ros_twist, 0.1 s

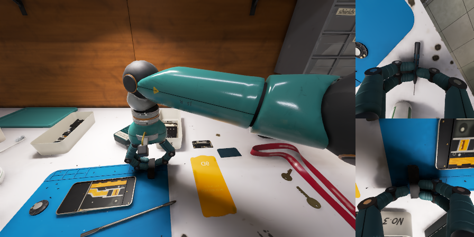R 462 70 756, 0 2 -100, -12 99 2, 16, tips 0 -19 130, 12 14 131, -12 14 131. L 298 374 756, 2 -1 -100, -76 65 -2, 2, tips 0 11 130, 12 -8 131, -12 -8 131. Base. Head -1 29. Camera 199 -1 1048, 88 -1 -48, -1 -100 0

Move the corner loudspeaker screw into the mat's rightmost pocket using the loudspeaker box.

right_twist: {linear: {x: -0.005, y: -0.001, z: -0.004}, angular: {x: 0.00, y: 0.00, z: 0.00}}
right_gripper: {position: 0.011}
right_thumb: {thumb_x: 0.000, thumb_y: 0.000, thumb_z: 0.000}
right_index: {index_x: 0.000, index_y: 0.000, index_z: 0.000}
right_middle: {middle_x: 0.000, middle_y: 0.000, middle_z: 0.000}
left_twist: {linear: {x: 0.000, y: 0.000, z: 0.000}, angular: {x: 0.00, y: 0.00, z: 0.00}}
left_gripper: {position: 0.000}
left_thumb: {thumb_x: 0.000, thumb_y: 0.000, thumb_z: 0.000}
left_index: {index_x: 0.000, index_y: 0.000, index_z: 0.000}
left_middle: {middle_x: 0.000, middle_y: 0.000, middle_z: 0.000}
cmd_vel: {linear: {x: 0.000, y: 0.000}, angular: {z: 0.00}}
head: {pan: 0.00, tilt: 0.00}
